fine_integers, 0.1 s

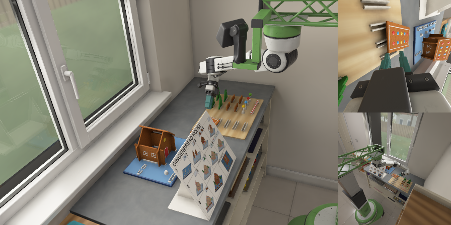R 759 -235 94, -4 69 -73, -4 73 69, 27. Base. Camera 130 1259 1052, 45 -73 -52, -88 -46 -11
75850,-23531,9441,775,-28924,-11496,2700,0,0,0

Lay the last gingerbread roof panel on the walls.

75916,-23859,7628,410,-28994,-11701,2700,3,17,-1
